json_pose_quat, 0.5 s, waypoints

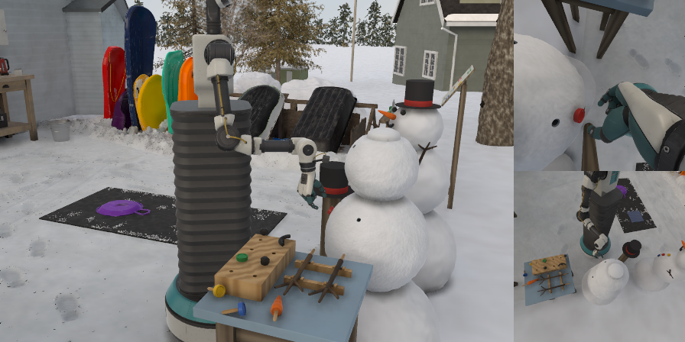R 391 -383 795, 58 27 -77, -61 -48 -63, 29, tips 15 16 124, 15 77 125, 6 43 74, -10 40 66, -21 39 59. Base. Camera -36 -2144 1451, 9 95 -28, 100 -10 0
{"arm": {"position": [0.391, -0.383, 0.795], "rotation": [0.268, -0.835, 0.432, -0.211], "gripper": 0.029, "thumb": [0.015, 0.016, 0.124], "index": [0.015, 0.077, 0.125], "middle": [0.006, 0.043, 0.074], "ring": [-0.010, 0.040, 0.066], "little": [-0.021, 0.039, 0.059]}, "base": [0.000, 0.000, 0.000]}

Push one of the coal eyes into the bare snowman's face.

{"arm": {"position": [0.321, -0.449, 0.808], "rotation": [0.163, -0.959, 0.215, -0.090], "gripper": 0.026, "thumb": [0.015, 0.018, 0.124], "index": [0.015, 0.076, 0.125], "ring": [-0.010, 0.040, 0.067]}}
